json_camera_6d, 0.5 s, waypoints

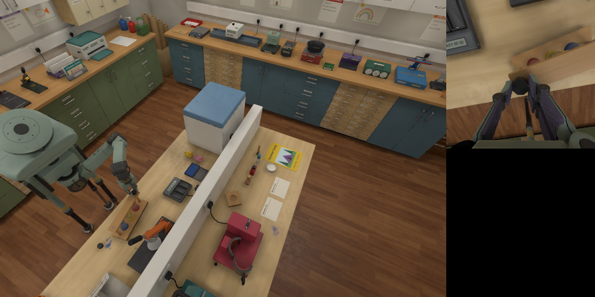R -550 262 1365, -1 64 77, -63 60 -50, 29. Base. Camera 1384, 1 -64 -77
{"arm": {"position": [-0.550, 0.262, 1.365], "rotation": [0.779, 0.488, -0.394, -0.627, 0.597, -0.501], "gripper": 0.029}, "base": [0.000, 0.000, 0.000]}

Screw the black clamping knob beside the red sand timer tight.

{"arm": {"position": [-0.550, 0.262, 1.365], "rotation": [-0.170, 0.759, -0.629, -0.985, -0.135, 0.103], "gripper": 0.023}, "base": [0.000, 0.000, 0.000]}
